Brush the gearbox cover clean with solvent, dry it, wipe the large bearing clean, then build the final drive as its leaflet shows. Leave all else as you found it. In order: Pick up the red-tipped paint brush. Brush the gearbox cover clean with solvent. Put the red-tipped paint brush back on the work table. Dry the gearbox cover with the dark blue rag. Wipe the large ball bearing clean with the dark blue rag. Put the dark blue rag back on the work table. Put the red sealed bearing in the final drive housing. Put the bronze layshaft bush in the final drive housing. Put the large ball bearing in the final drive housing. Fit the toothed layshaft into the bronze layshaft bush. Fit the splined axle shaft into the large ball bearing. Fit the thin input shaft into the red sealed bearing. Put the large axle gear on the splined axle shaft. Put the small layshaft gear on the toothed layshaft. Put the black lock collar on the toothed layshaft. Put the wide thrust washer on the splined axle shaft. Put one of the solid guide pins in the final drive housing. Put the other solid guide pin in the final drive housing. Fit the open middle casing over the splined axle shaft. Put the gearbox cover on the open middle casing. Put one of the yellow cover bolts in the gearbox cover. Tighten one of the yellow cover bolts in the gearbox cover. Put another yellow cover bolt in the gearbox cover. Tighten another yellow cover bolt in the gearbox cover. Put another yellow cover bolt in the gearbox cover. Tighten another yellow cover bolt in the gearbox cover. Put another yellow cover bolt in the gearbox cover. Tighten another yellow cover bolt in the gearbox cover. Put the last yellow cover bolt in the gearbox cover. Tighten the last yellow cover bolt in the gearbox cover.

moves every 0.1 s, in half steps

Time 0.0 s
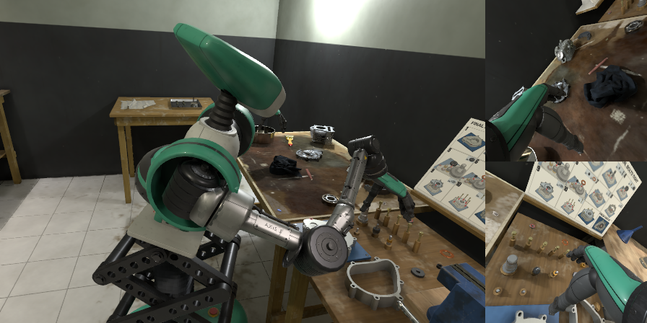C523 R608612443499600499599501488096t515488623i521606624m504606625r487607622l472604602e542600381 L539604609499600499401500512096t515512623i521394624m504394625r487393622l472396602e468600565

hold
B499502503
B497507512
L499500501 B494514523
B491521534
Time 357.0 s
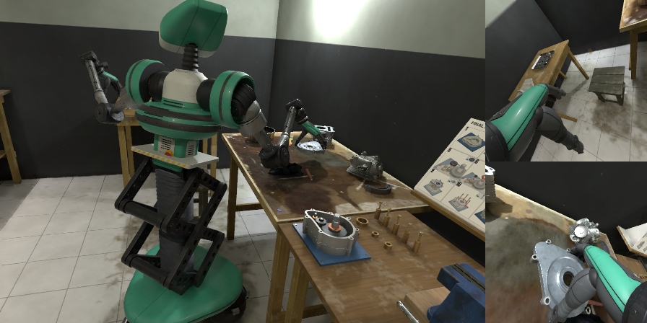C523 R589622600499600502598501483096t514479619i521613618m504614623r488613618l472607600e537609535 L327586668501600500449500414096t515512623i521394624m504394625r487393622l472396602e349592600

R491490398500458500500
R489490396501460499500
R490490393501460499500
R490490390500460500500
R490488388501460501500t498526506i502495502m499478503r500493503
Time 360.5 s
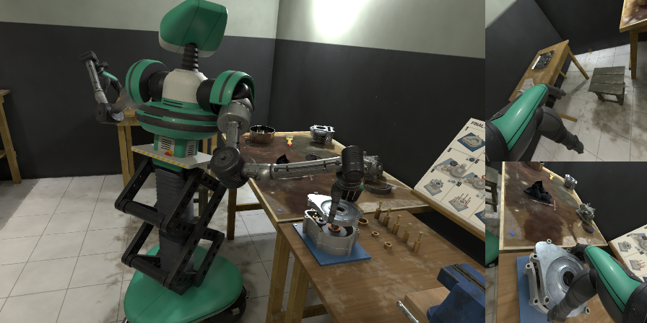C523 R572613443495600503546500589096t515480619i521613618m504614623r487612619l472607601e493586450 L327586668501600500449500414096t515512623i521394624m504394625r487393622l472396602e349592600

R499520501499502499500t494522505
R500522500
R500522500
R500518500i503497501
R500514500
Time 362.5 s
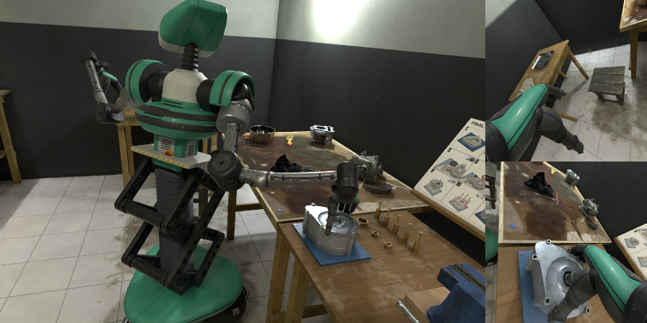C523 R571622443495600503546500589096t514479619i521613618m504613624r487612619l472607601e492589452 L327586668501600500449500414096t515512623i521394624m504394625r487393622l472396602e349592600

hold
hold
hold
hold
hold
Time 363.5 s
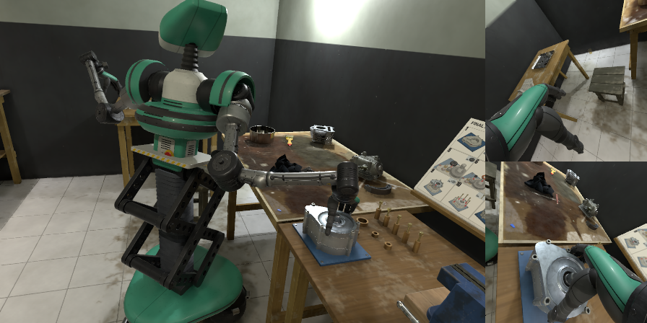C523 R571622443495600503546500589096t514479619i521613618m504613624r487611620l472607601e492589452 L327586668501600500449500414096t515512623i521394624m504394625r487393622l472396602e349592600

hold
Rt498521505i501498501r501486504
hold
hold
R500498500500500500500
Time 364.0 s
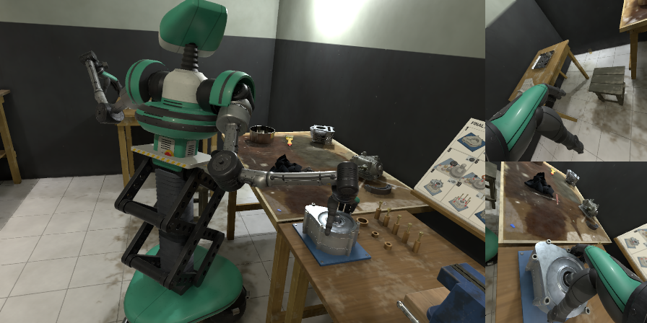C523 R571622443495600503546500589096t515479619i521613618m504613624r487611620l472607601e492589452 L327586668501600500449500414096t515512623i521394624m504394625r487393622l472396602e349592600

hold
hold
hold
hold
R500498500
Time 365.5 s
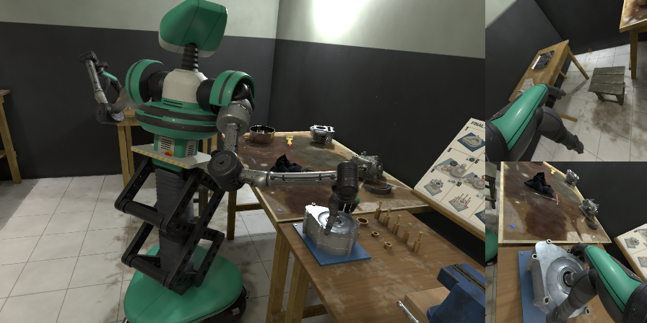C523 R571622443495600503546500589096t517475616i520617615m504616621r487614618l472611598e492589452 L327586668501600500449500414096t515512623i521394624m504394625r487393622l472396602e349592600

Rt498495496i501510494m500509492r501508494l500508493
Rt497498498i501507496m500506494r501507494l500507494
Ri501502500m500502498
Ri500499502m500499500
Ri500497502
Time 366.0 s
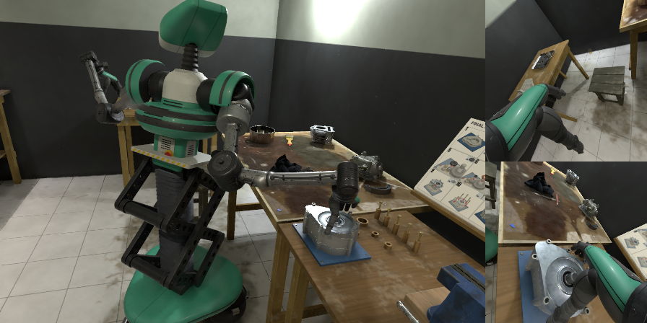C523 R571622443495600503546500589096t515471613i521625612m504623615r488623611l471618591e492589452 L327586668501600500449500414096t515512623i521394624m504394625r487393622l472396602e349592600

Ri500497503
Ri500498502
hold
Rt500504503i500496503m500495504r500496503l500496504
Rt500505503i500494504r500495504l500495504
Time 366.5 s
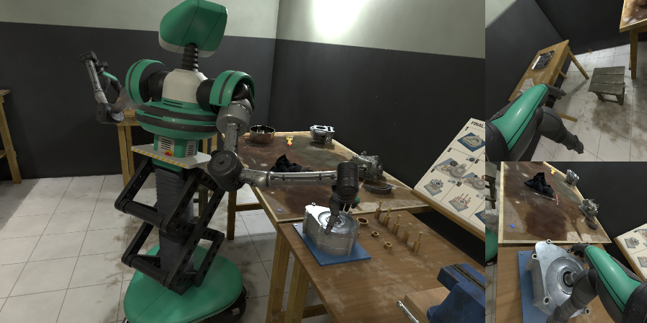C523 R571622443495600503546500589096t515473615i521620615m504620617r488621612l472616593e492589452 L327586668501600500449500414096t515512623i521394624m504394625r487393622l472396602e349592600

Ri500494504m500495504l500495504
Ri500494504m500494504r500495503l500495504
Rt500499500i500497502m500494503r500495503l500496504
Rt500496497i500500499m500494503r500495503l500494505
Rt500501500i500497501m500499500r500494504
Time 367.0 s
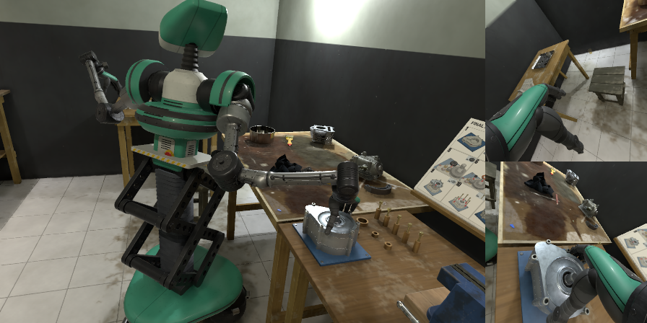C523 R571622444496600503546500589096t515473615i521615618m504614622r488614618l472608600e492589452 L327586668501600500449500414096t515512623i521394624m504394625r487393622l472396602e349592600

Rt500510504i500494503m500497500r500495503
Rt500517507i500490504m500495500
Rt500518507i500489504m500493502r500496501
Rt500517506i500489504m500492502r500495501
Rt500517505m500491502l500498501
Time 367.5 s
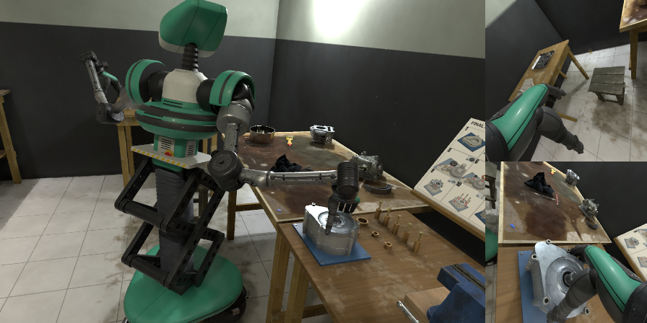C523 R571622443495600502546500589096t516479618i520612620m504613621r488611619l472606601e492589452 L327586668501600500449500414096t515512623i521394624m504394625r487393622l472396602e349592600

Rt499517505m500491502r500496501
hold
hold
R500504500
R501506499t499515504i501488504
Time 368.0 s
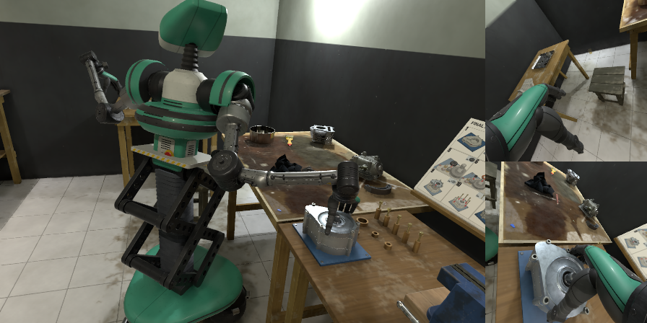C523 R571622443495600502546500589096t516479619i520613620m504614621r487612619l472604602e492589452 L327586668501600500449500414096t515512623i521394624m504394625r487393622l472396602e349592600

R501506499501500501500
hold
hold
R500504500t497514503m500490502
R500502500
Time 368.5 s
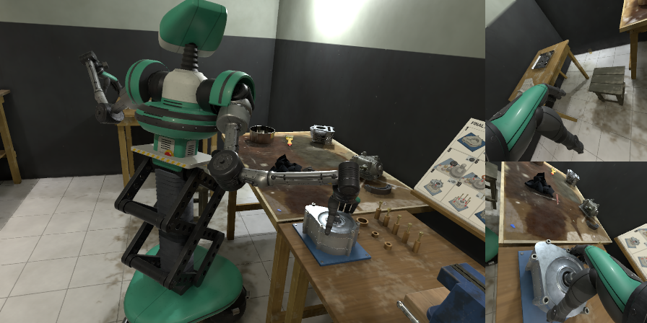C523 R571622443495600502546500589096t516479619i521613620m504614621r488612619l472605602e492589452 L327586668501600500449500414096t515512623i521394624m504394625r487393622l472396602e349592600

hold
R503502500t497513503r501494502
hold
hold
hold
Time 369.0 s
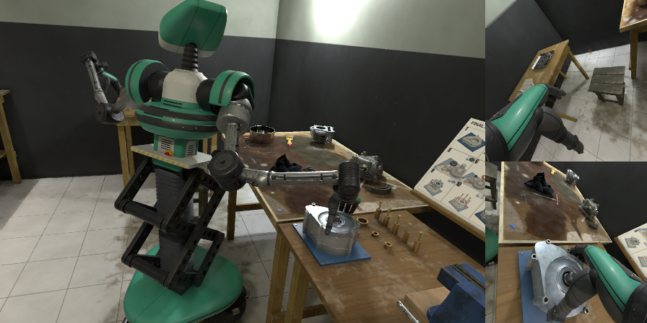C523 R572622443494600503546500589096t516480619i521613620m504614621r488612619l472605602e493589452 L327586668501600500449500414096t515512623i521394624m504394625r487393622l472396602e349592600

Rt496512503m500489503
hold
R501500499
hold
R503500497t495511503r500493502
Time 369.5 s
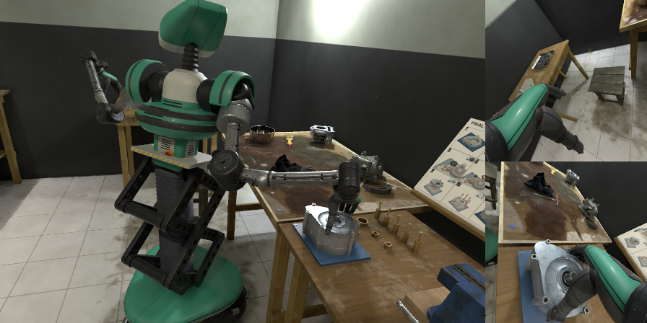C523 R572622443494600503546500589096t516479619i521613620m505614622r488612619l472605602e493589452 L327586668501600500449500414096t515512623i521394624m504394625r487393622l472396602e349592600

hold
hold
hold
Rt500506502i500495502m500495501r500497501
Rt500501500i500501500m500501500r500501500
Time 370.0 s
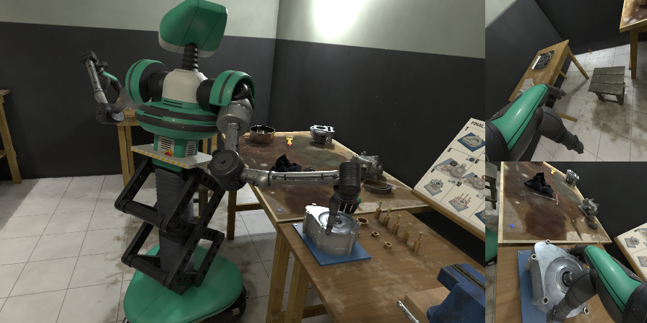C523 R572622443494600503546500589096t517479618i521613620m505614622r488612619l472605602e493589452 L327586668501600500449500414096t515512623i521394624m504394625r487393622l472396602e349592600

Rt500499499i500501499m500501499r500501499l500501499
Rt499498499i500501499m500501499r500502499l500502499
Rt499498499i500501499m500501499r500502498l500503498
R500498500t499497498i500502498m500502498r500503498l500503498
Rt499493495i500508494m500508494r500508494l500510492
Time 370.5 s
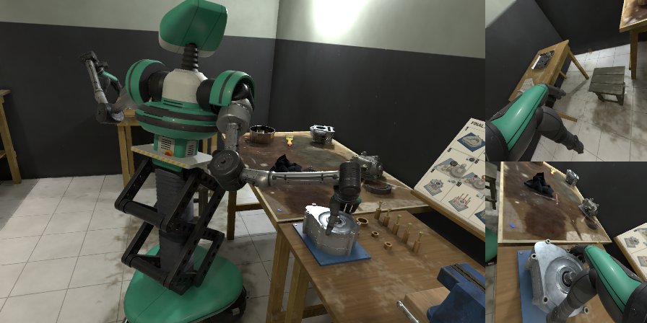C523 R572622443495600503546500589096t516475616i521616618m505617620r488616616l472608599e493589452 L327586668501600500449500414096t515512623i521394624m504394625r487393622l472396602e349592600

Rt497495496m500507494r500508495l499511491
Rt499498497i500504497m499504496
Rt500501500
Rl500501499
hold
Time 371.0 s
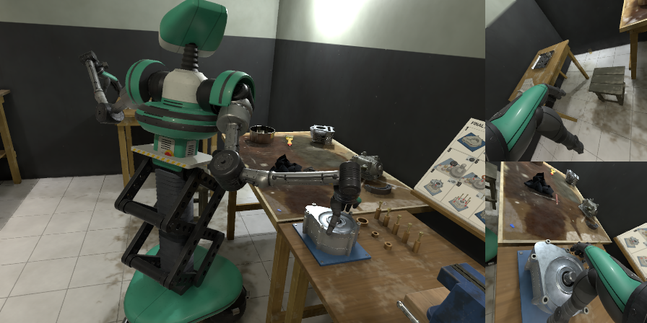C523 R572622443495600503546500589096t514472614i521622613m504622615r488623612l471618591e493589452 L327586668501600500449500414096t515512623i521394624m504394625r487393622l472396602e349592600

hold
R500474500
R500450500
R500444500
R500454500
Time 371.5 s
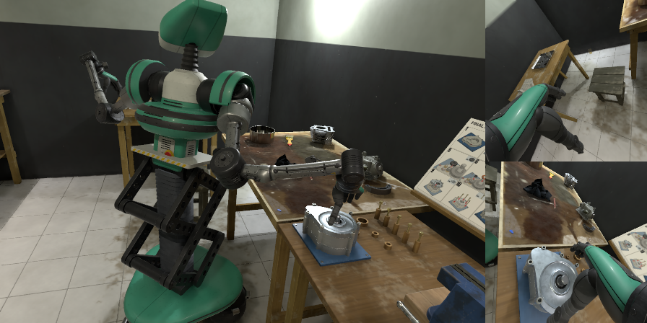C523 R572613443495600503546500589096t515472614i521622613m504622615r488623612l471618591e494586450 L327586668501600500449500414096t515512623i521394624m504394625r487393622l472396602e349592600

R500474500
R500492500
hold
hold
Ri500499501m500499501
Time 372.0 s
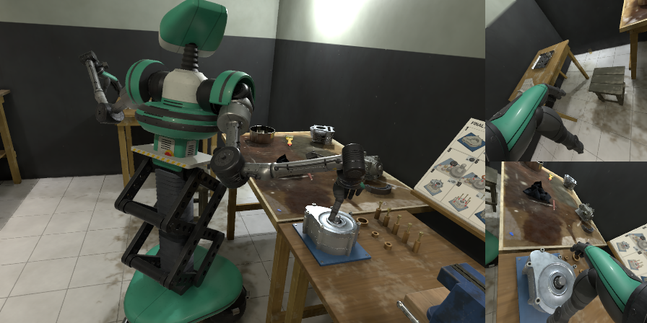C523 R572611443495600503546500589096t515472614i521622614m504622615r488623612l471618591e494585450 L327586668501600500449500414096t515512623i521394624m504394625r487393622l472396602e349592600

Rt500503503i498496504m500485502r499492503l500499501
Rt503508506i496490508m500445495r499459505l501483511
Rt498514508i495486508m502431474r501425480l505443511
Rt502512506i496487506m503445462r503432456l507425484
Rt502508504i498493503r502464456l506444456
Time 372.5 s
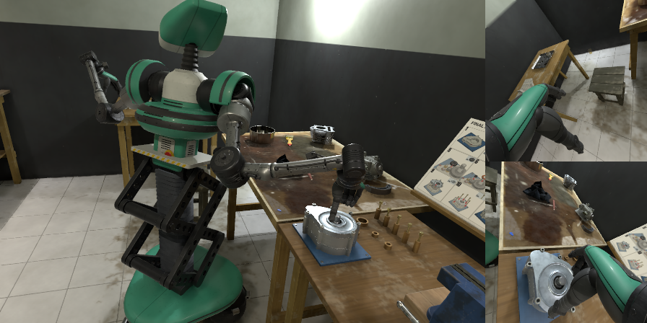C523 R572611443495600503546500589077t516485622i516607623m506548586r489543583l477548591e494585450 L327586668501600500449500414096t515512623i521394624m504394625r487393622l472396602e349592600

Rt500504502m501493486r501492474l503478462
Rm500498493r501499493
Rm500499495r500500498l500500495
R511496509t500505501i500495501r500500497l500500496
R530490521500502500500t500510501i500489502
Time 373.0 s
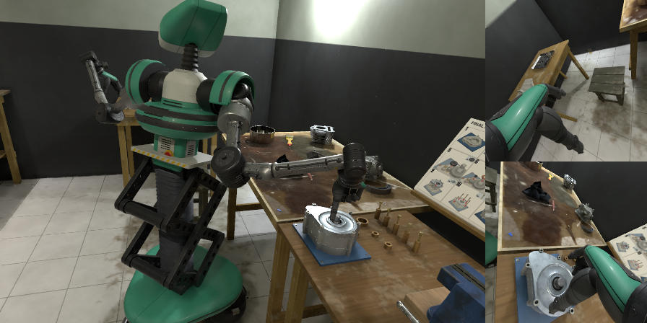C523 R573610444495600503546500589067t515491624i515602625m506544575r490540568l478539560e494585450 L327586668501600500449500414096t515512623i521394624m504394625r487393622l472396602e349592600

R556488538499506499500t500515501i500489501
R575490553499512499500t500513500i500488500
R589494562497516497500t500512500i500488500
R593496567497518497500t500513500i500488500
R594498568497518497500t500514500i500487500
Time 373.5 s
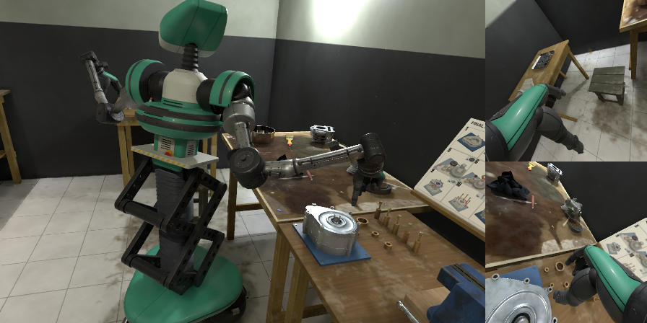C523 R595608459496600501556501583036t515512624i515582625m506544575r490540566l478539559e507585450 L327586668501600500449500414096t515512623i521394624m504394625r487393622l472396602e349592600

R594498568497518497500t500512500i500488500
R597500568499520496500t500509500i500488500
R597504568499520496500t500508500i500488500
R589516562497516497500t500509500i500495500
R574532552497512497500t500503500i500495500
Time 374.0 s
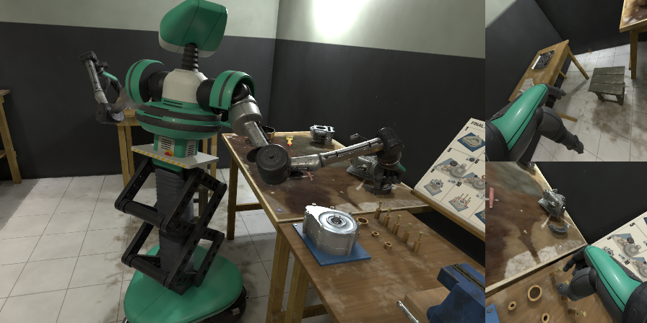C523 R619611476497600500568502573013t515527625i515566625m506544575r490540566l478539559e524584455 L327586668501600500449500414096t515512623i521394624m504394625r487393622l472396602e349592600

R553542538t500504500e532498514
R534542523t500503499i500495499m500500499r500500499
R518532511500502497500t500510497i501489497m500500497r500500497l501501498
Rt500501500i500498500m499500500r500500499l501500500
Rt500504499i500496499m500500499r500500499l501500500
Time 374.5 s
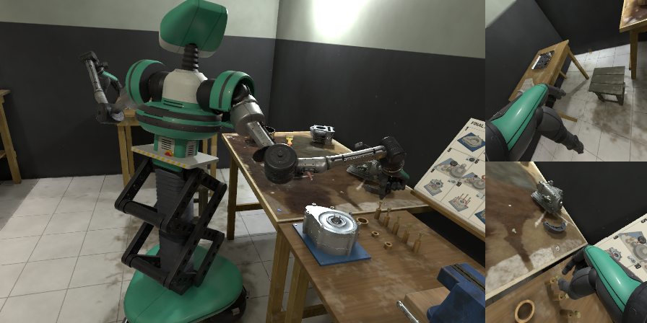C523 R626618480499600499570501571003t515533623i516559624m506544573r490540565l479539558e530584457 L327586668501600500449500414096t515512623i521394624m504394625r487393622l472396602e349592600

Rt500496501i499506501m500500502r500500501l500500502
Rm500500501r500500501l500500501
R500508500i499505501
R500518500500498500500
R500526500
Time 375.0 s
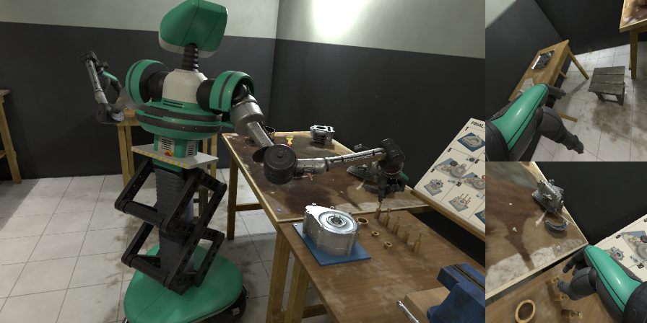C523 R626621480499600499570501572008t515530624i515563625m506544574r490540566l479539560e529584457 L327586668501600500449500414096t515512623i521394624m504394625r487393622l472396602e349592600

R500526500
R499520501
hold
R500500500
hold
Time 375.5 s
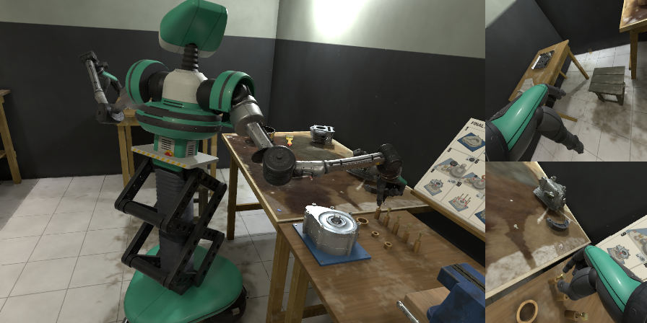C523 R625624480499600499570501572008t515530624i515563625m506544574r490540566l479539560e529586458 L327586668501600500449500414096t515512623i521394624m504394625r487393622l472396602e349592600

hold
Rt500504500i501496500
hold
hold
Rt500503500i500496500
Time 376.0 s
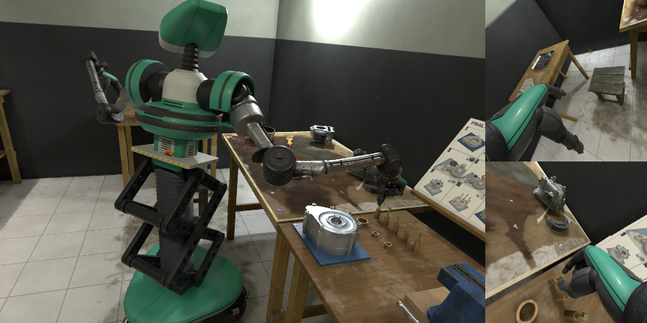C523 R626624480499600499570501572003t515534624i516560625m506544574r490540566l479539560e529586458 L327586668501600500449500414096t515512623i521394624m504394625r487393622l472396602e349592600

hold
Rt500503500i500496500
Rt500502499i500497499
Rt500507498i501493497m500500497r500500498l500501498
Rt501510497i502490496r500500497l501500497
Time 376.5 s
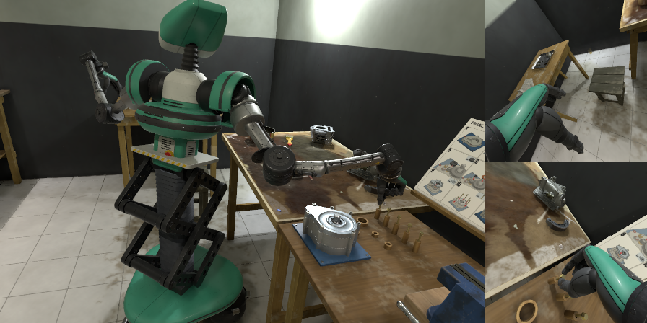C523 R626624480499600499570501572001t515534624i516557625m506544573r490540565l479539558e529586458 L327586668501600500449500414096t515512623i521394624m504394625r487393622l472396602e349592600

Rm500500497l501500497
Rt501511497m500500497r500500497l501501497
Rm500500497r500500497l501500498
Ri501491497m500500497l500500498
Rm500500497r500500497l500500498
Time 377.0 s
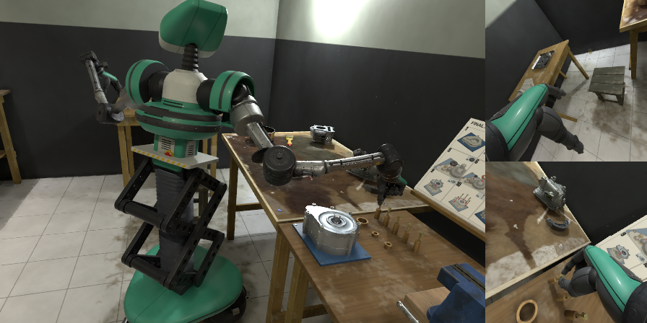C523 R626624480499600499570501572000t515536624i516557625m506544568r490540561l479539554e529586458 L327586668501600500449500414096t515512623i521394624m504394625r487393622l472396602e349592600

hold
R500486500m500500497r500501497l500501498
R500460500
R500430500m500500497r500501498l500501498
R499410499
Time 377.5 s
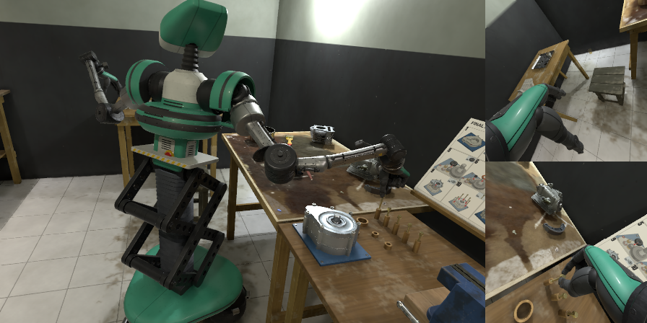C523 R626614480499600499570501572000t515536624i516557625m506544564r490541557l478541552e530584457 L327586668501600500449500414096t515512623i521394624m504394625r487393622l472396602e349592600

R483404494
R457410482m500501499r499501499l500501499e480482481
R425436468
R399468457500500500500
R383494452500500500500
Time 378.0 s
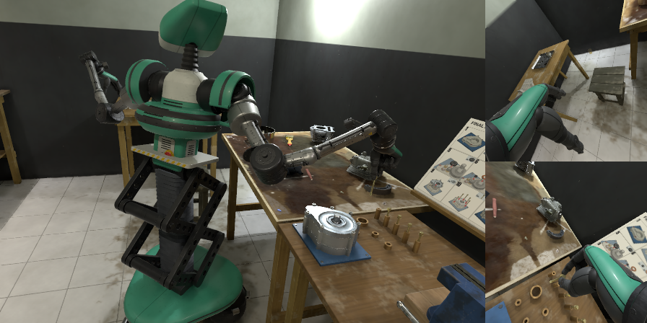C523 R609597474500600499570500572000t515536624i516557625m506545563r490542556l478542550e521583453 L327586668501600500449500414096t515512623i521394624m504394625r487393622l472396602e349592600

R379502450500500500500
R379502450500500500500
R378502452
R378504452
R379504450501500501500
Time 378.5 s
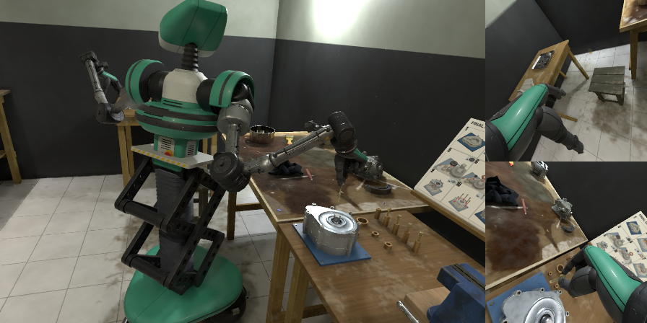C523 R577597461502600499570499571000t515536624i516557625m506545563r490542556l478542550e494591453 L327586668501600500449500414096t515512623i521394624m504394625r487393622l472396602e349592600

R383502452
R389502455
R411508465
R440518476
R469520487
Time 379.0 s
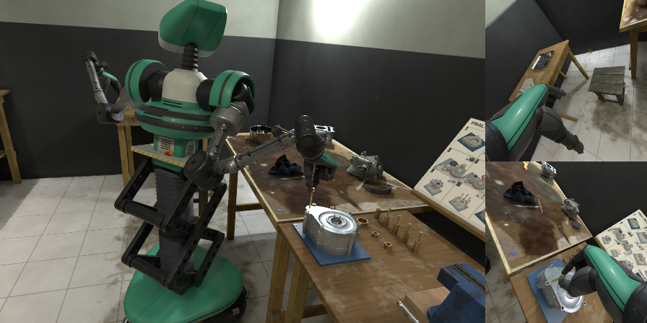C523 R554600452502600500570499571000t515536624i516557625m506545563r490542556l478542550e474593459 L327586668501600500449500414096t515512623i521394624m504394625r487393622l472396602e349592600

R487512495500500500500
hold
hold
hold
R504504499503500503500
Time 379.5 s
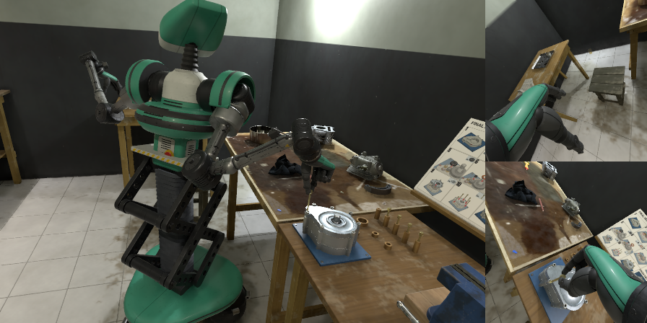C523 R554600451502600500570499571000t515536624i516557625m506545563r490542556l478542550e473594460 L327586668501600500449500414096t515512623i521394624m504394625r487393622l472396602e349592600

R507508499506500503500
R506508500
hold
R500504500
R500504500
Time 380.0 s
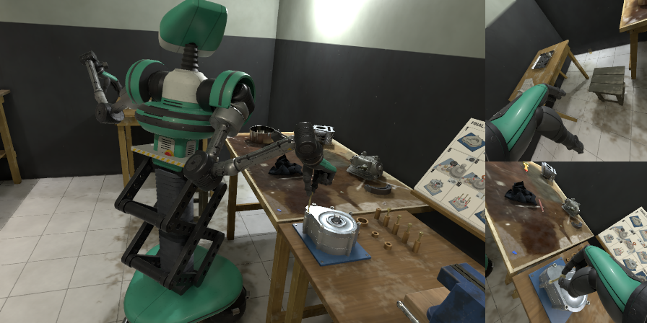C523 R555602452501600502570498571000t515536624i516557625m506545563r490542556l478542550e473594460 L327586668501600500449500414096t515512623i521394624m504394625r487393622l472396602e349592600

R500504500
R500504500
hold
hold
hold
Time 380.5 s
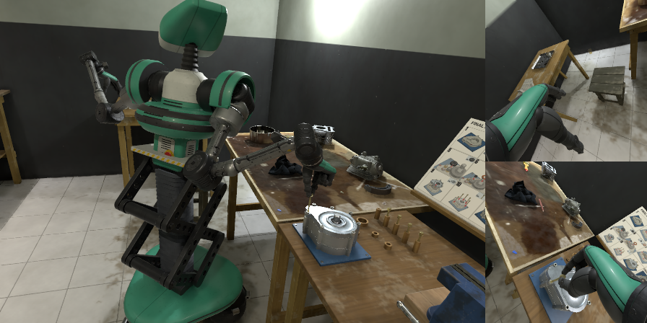C523 R555603452501600502570498571000t515536624i516557625m506545563r490542556l478542550e473595460 L327586668501600500449500414096t515512623i521394624m504394625r487393622l472396602e349592600

R500510500
R500520500
R500528500
R500532500e499520517
R500534500e509530522
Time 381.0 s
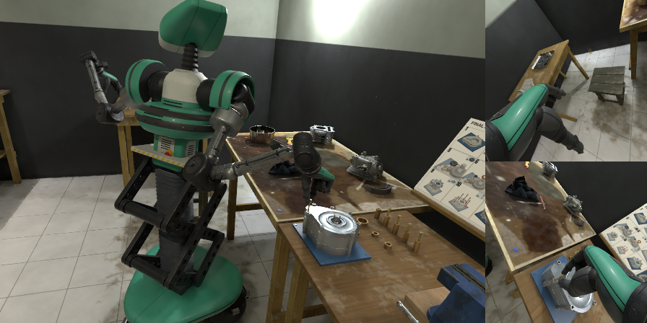C523 R554609452501600502570498571000t515536624i516557625m506545563r490542556l478542550e473597463 L327586668501600500449500414096t515512623i521394624m504394625r487393622l472396602e349592600

R500534500e509528522
R500530500e506522519
R500526500e506518519
R500520500e509518516
R500512500e509514513
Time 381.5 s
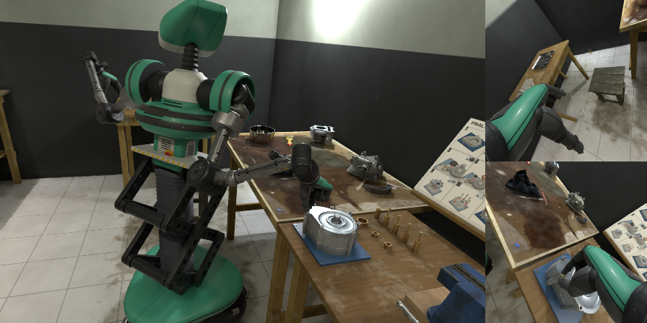C523 R554616452501600502570498571000t516536624i516557625m506545563r490542556l478542550e475603468 L327586668501600500449500414096t515512623i521394624m504394625r487393622l472396602e349592600

Re507510507
hold
hold
Rt501503499i501497499m500500501r500500501l500500501
Rt500496500i500504500m500500502r500499502
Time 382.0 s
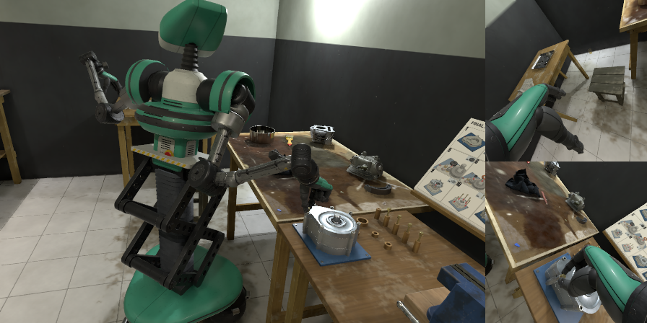C523 R554616452501600502570498571001t516536624i516557625m506545564r490542556l478542551e476604469 L327586668501600500449500414096t515512623i521394624m504394625r487393622l472396602e349592600

Rt499495500i501505500m500500503r500499503l500499502
Rt495497500i504503500l501499502
Rt492501500i508499500m500500502r500500502
Rt490504500i509496500m500500502r500500502l501500501
Rt494506500i506495500l500500501
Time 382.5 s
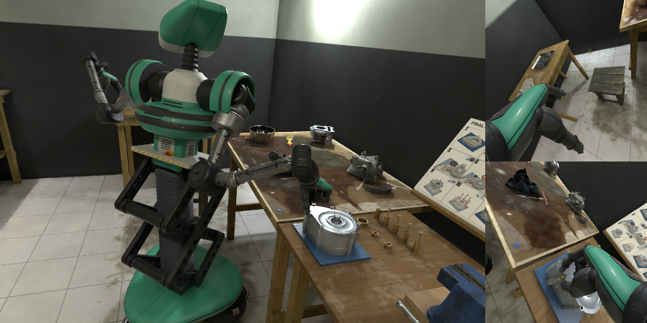C523 R554617452501600502570498571002t506535624i526558625m506545567r490541560l478541553e476604469 L327586668501600500449500414096t515512623i521394624m504394625r487393622l472396602e349592600

Rt499507499i501494499m500500502l500500501
Rt505508499i497492498r500500501
Rt507509499i495491498
Rt507505500i496495499l501500501
Rt507505499r500500501
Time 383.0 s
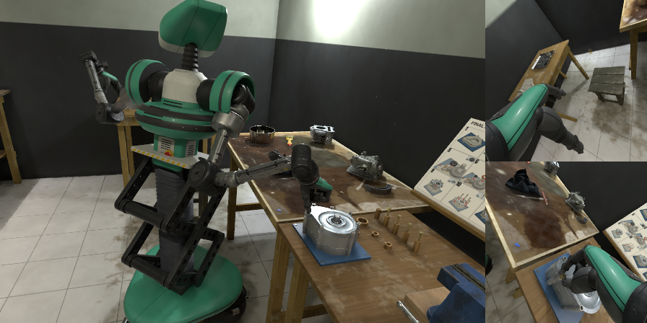C523 R554616452501600502570498571000t508539624i523553625m506545569r490541561l478541555e476604469 L327586668501600500449500414096t515512623i521394624m504394625r487393622l472396602e349592600

Rt508505499
Rt508506498i498495498m500500501
Ri497495497
Rt508507497i496494497
hold
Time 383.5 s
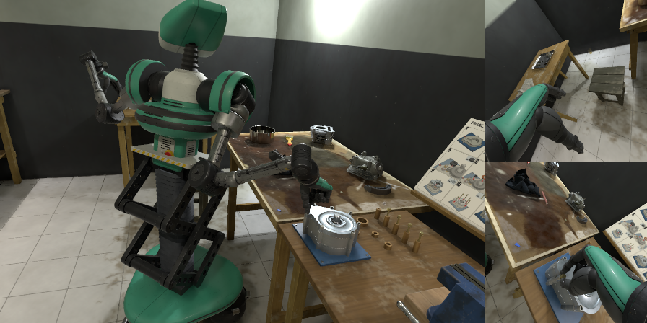C523 R554617452501600502570498571000t512537624i518556625m506545570r490541562l479541555e476604469 L327586668501600500449500414096t515512623i521394624m504394625r487393622l472396602e349592600

Rt507508497
Rt506509497
Rt504500500i499502500
Rt503496500i498505500
Rt502496500
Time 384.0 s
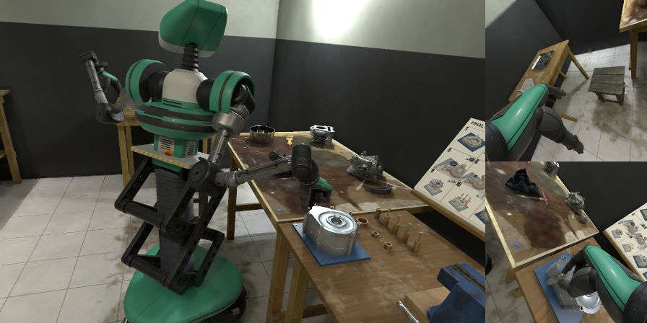C523 R554617452501600502570498571003t516534624i516559625m506545570r490541562l479541555e476604469 L327586668501600500449500414096t515512623i521394624m504394625r487393622l472396602e349592600

Rt498497500i502503500
Rt493500500i507500500
Rt490503500i510497500
Rt490505500i508495500
Rt496506499i503494499
